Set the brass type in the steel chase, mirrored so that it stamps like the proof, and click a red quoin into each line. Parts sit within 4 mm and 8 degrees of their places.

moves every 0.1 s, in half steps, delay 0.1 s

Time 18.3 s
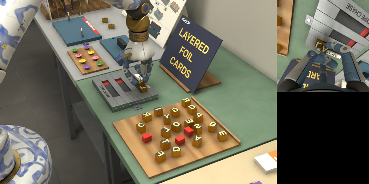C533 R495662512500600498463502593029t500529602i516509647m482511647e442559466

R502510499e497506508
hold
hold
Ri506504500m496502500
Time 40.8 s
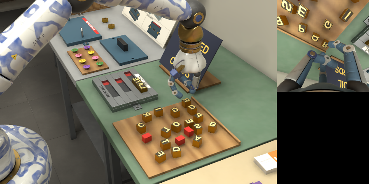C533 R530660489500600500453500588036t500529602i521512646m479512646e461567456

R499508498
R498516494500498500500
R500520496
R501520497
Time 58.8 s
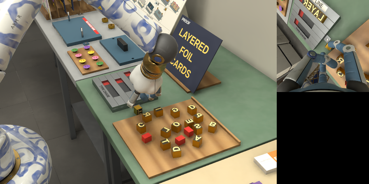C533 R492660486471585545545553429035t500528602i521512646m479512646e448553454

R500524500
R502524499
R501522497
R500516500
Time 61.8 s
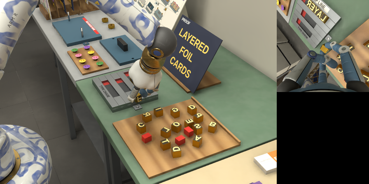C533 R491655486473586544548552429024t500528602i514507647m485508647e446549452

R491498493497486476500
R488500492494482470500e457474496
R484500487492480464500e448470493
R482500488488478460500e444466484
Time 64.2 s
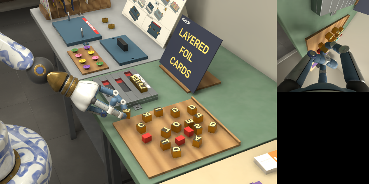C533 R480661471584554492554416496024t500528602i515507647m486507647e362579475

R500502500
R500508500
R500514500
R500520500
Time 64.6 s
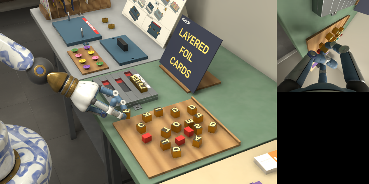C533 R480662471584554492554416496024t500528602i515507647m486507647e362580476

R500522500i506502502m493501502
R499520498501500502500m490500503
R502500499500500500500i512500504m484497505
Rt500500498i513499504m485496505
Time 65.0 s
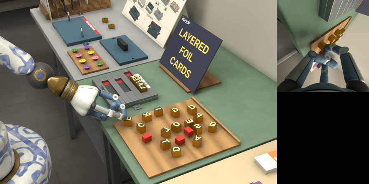C533 R480666471584554493553416495022t500528603i510508645m493514644e363581477

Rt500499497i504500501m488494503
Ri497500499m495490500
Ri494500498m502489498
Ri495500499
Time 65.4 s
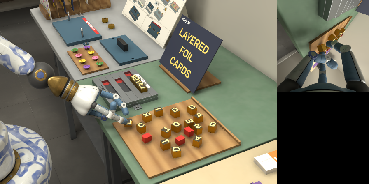C533 R481665471584553492553415496032t500528600i518508648m477510649e363582477

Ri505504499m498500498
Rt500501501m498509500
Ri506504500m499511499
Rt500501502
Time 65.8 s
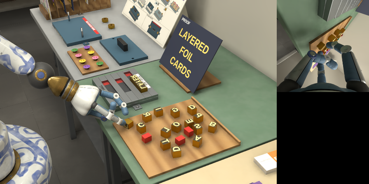C533 R481665471584554492553416496032t500528600i518510646m477505647e363581477

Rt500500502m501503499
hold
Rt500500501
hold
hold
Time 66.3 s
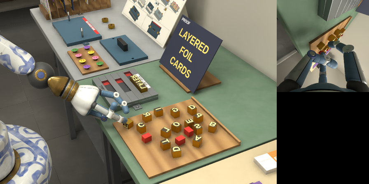C533 R481665471584554492553416496035t500528602i521512647m478512646e363581477

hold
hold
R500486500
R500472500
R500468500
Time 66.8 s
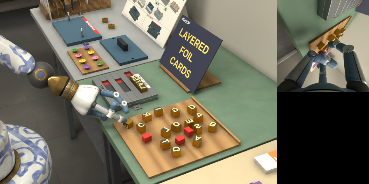C533 R481664471584554492553416496035t500528603i521512647m478512646e363581477

R500470500
R500482500
R500494500
hold
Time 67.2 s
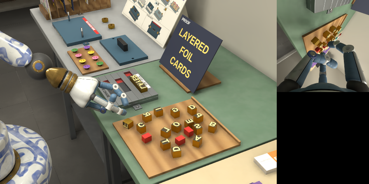C533 R480658471584554492554416495035t500528603i521512647m478512646e360578474

hold
hold
B500506500
B500517500
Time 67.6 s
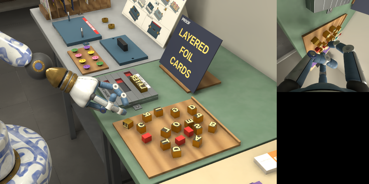C533 R480658471584554492553416495035t500529603i521512647m478512646e360579474

B500528500
B500534500
B500536499
B500534499
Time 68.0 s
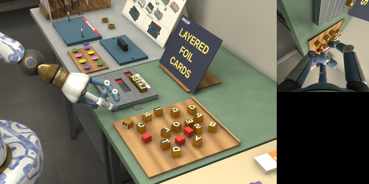C533 R472658478584554492553416496035t500528603i521512647m478512646e352579480

B500528500
B500517500
hold
hold
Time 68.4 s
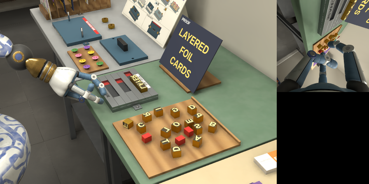C533 R463658486584553492553415496035t500529603i521512647m478512646e343579488

hold
hold
R500500500502504499500
R502500499505508496500
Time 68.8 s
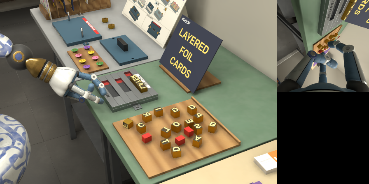C533 R464658485584554492553416495035t500528603i521512647m478512646e343579488

R504502498508512493500
R508502499511518491500
R510502498517526489500
R512502497523534486500
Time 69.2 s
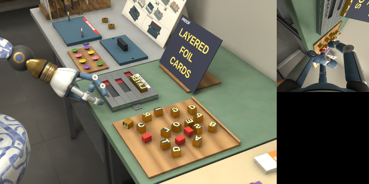C533 R465658485585550487549414486035t500528603i521512647m478512646e338591489

R514504497529540486500
R517504495533544486500
R521502494538546487500
R523500493545550488500
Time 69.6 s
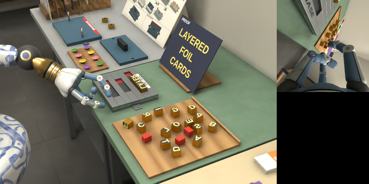C533 R468659484585546473531416456035t500528603i521512647m478512646e335618489

R522498491551552492500
R523496488556552494500
R527496487561550497500
R528494484567546501500e560444540
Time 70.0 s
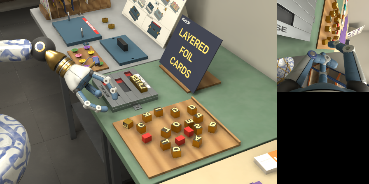C533 R472659481575553460502438422035t500528603i521512647m478512646e344624495

R527492482571542504500
R526492479571538506500
R523492478573532509500e571386521
R523494476572528512500e583384512
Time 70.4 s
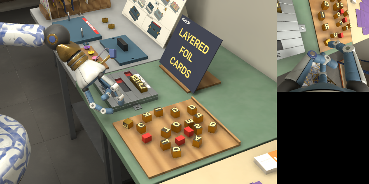C533 R477658478562573470474484405035t500528603i521512647m478512646e358608503

R523494476570522513500e596390502
R521496476568514513500e605402494
R519496477563508511500e611420487
R519496477560506510500e618434482
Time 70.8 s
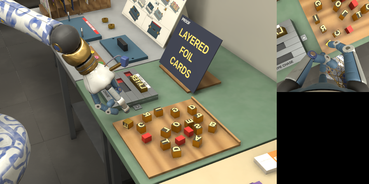C533 R482658473551586503457529415035t500528603i521512647m478512646e378584504

R516496481551504509500
R515498483544500508500
R511500485537498506500
R508500488530498505500
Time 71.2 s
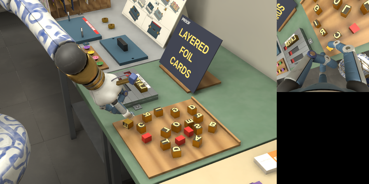C533 R485658470546580538451558435036t500529603i521512647m479512646e407571497

R505500491521498504500
R502500495512498502500
R501500497505498502500
hold
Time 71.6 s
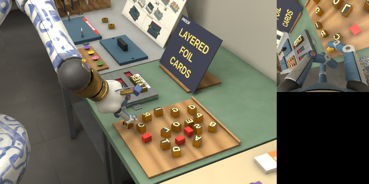C533 R486658468544576549451566443035t500528603i521512647m479512646e415570494

hold
hold
R497504499
R495512498
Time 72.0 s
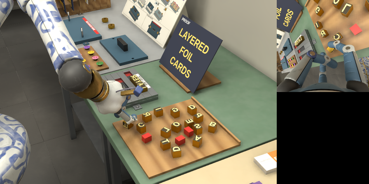C533 R486658468543575550451566443035t500528603i521512647m479512646e416570493

R495520498
R497524497e510522509
R497524499
R498522501
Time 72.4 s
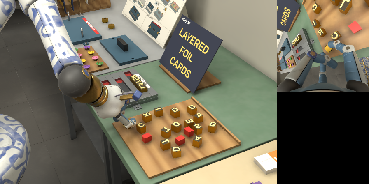C533 R485661468543575550450566443036t500528603i521512647m479512646e418573494

R500518500
R500514500
hold
hold
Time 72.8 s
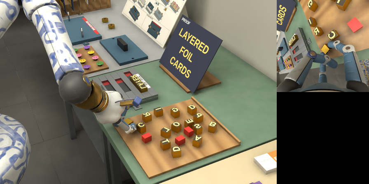C533 R485666468543576550450566443035t500528603i521512647m479512646e420576495

hold
Ri494496500m507496500
hold
Ri495497500
Ri495498499m504498500
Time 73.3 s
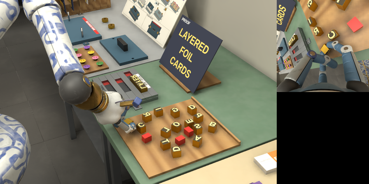C533 R485666468543576550450565443030t500529603i518510647m482510647e420576495

Ri493497498m506498499
Ri490497497m509497498
Ri489497496m511497496
Ri487497495m512498495
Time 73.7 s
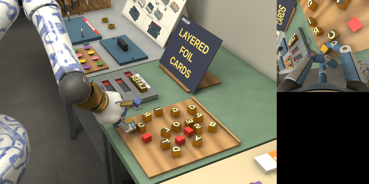C533 R485666468543576550450565443028t500528603i517508648m483508648e420576495

Ri486497494m512499495
hold
hold
R500494500
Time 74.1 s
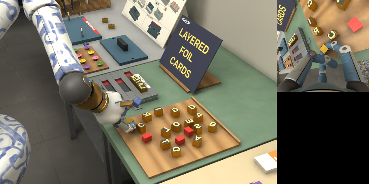C533 R485666468543576550450565443027t500528603i516508647m483508648e420576495

R500490500498500501500
R501488502490498502500
R502488506483494505500
R501490508475492508500e458498515
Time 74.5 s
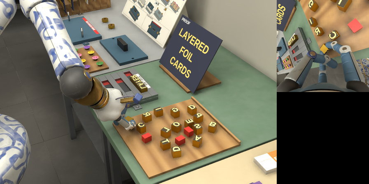C533 R485664468541578546450562439028t500529603i516508647m483508648e417574495

R501492508471492509500e454504519
R502494510468492511500e456510518
R503498512464490512500e461516516
R503502512463490515500e466522518
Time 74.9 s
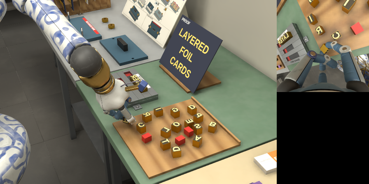C533 R485663470532590530451543424027t500528603i516508647m483508648e408575498

R503502512461490516500e475534519
R503502512457488517500e482542520
R503504514456488520500e490546519
R505506511456490520500e500552517
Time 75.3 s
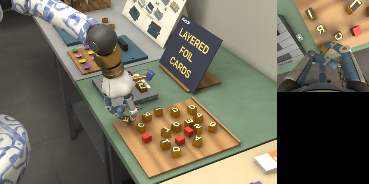C533 R486663472518598503454512412027t500529603i516508647m483508648e403581502

R503506512455492523500e506554515
R503506512455492523500e517554510
R504506509458492524500e525556507
R503506507460494523500e528554504
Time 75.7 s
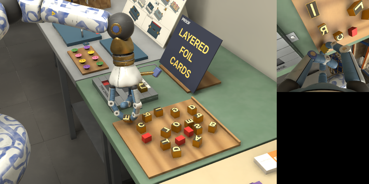C533 R486665473503596471461474411027t500528603i516508647m483508648e404593506

R502508504462494522500e532550500
R501508502464496523500e537548496
R501506502468498522500
R501506502471498518500
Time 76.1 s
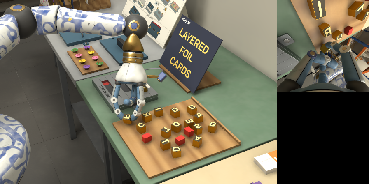C533 R486666473489583445471444422027t500529603i516508647m483508648e411604506

R501506502472498516500
R501506502476498514500
R500504500479500513500
R500502500489500509500
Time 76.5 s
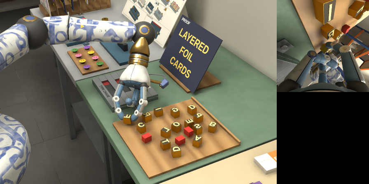C533 R486667473481568430480427435027t500528603i516508647m483508648e418612504

hold
hold
hold
R500504500
R500506500
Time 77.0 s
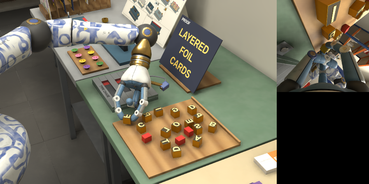C533 R486667473479565427482424437027t500528603i516508647m483508648e420614503

R500506500
R500506500
R500506500
hold
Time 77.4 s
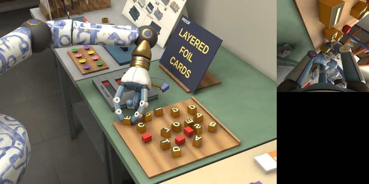C533 R486668473479566428482424437027t500529603i516508647m483508648e420614503

hold
R499502498
hold
R500502500
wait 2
Ri506503500m496502500
Ri506503499m493504500
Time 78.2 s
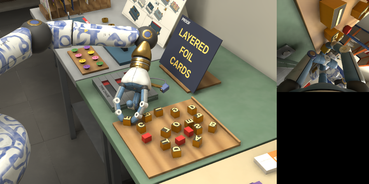C533 R486669473479565427482424437028t500529603i516508647m483509648e421615503

Ri506503499
Ri505503500m495503500
Ri502502501m500501500
Ri500501500m502500499
